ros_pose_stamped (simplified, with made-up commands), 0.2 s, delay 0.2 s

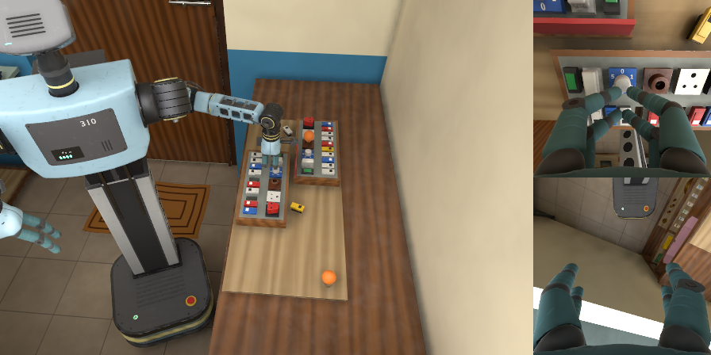R 379 -130 427, 0 0 -100, 0 100 0, 112, tips 19 -66 131, 19 66 131, -19 66 131, -19 -66 131. L 25 529 104, 0 0 -100, 92 -38 0, 5, tips 19 13 128, 19 -8 127, -19 -7 129, -19 7 129. Base. Camera 926 226 1132, -62 20 -76, 30 95 0
right_pose: {position: {x: 0.3793, y: -0.1300, z: 0.4274}, orientation: {x: 0.000, y: -1.000, z: 0.000, w: 0.001}}
right_gripper: {position: 0.1117}
right_thumb: {thumb_x: 0.0186, thumb_y: -0.0659, thumb_z: 0.1311}
right_index: {index_x: 0.0186, index_y: 0.0657, index_z: 0.1312}
right_middle: {middle_x: -0.0186, middle_y: 0.0657, middle_z: 0.1312}
right_ring: {ring_x: -0.0186, ring_y: -0.0657, ring_z: 0.1312}
left_pose: {position: {x: 0.0246, y: 0.5294, z: 0.1041}, orientation: {x: -0.831, y: -0.556, z: 0.001, w: 0.002}}
left_gripper: {position: 0.0051}
left_thumb: {thumb_x: 0.0186, thumb_y: 0.0131, thumb_z: 0.1283}
left_index: {index_x: 0.0186, index_y: -0.0082, index_z: 0.1270}
left_middle: {middle_x: -0.0186, middle_y: -0.0066, middle_z: 0.1288}
left_ring: {ring_x: -0.0186, ring_y: 0.0071, ring_z: 0.1290}
base: {forward: 0.0000, left: 0.0000, turn_left: 0.000}

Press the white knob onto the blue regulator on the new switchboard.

right_pose: {position: {x: 0.3791, y: -0.1302, z: 0.4274}, orientation: {x: 0.000, y: -1.000, z: 0.000, w: 0.000}}
right_thumb: {thumb_x: 0.0186, thumb_y: -0.0658, thumb_z: 0.1312}
left_pose: {position: {x: 0.0245, y: 0.5293, z: 0.0851}, orientation: {x: -0.831, y: -0.556, z: 0.001, w: 0.002}}
left_gripper: {position: 0.0000}
left_thumb: {thumb_x: 0.0186, thumb_y: 0.0099, thumb_z: 0.1302}
left_index: {index_x: 0.0186, index_y: -0.0075, index_z: 0.1298}
left_middle: {middle_x: -0.0186, middle_y: -0.0063, middle_z: 0.1295}
left_ring: {ring_x: -0.0186, ring_y: 0.0060, ring_z: 0.1296}
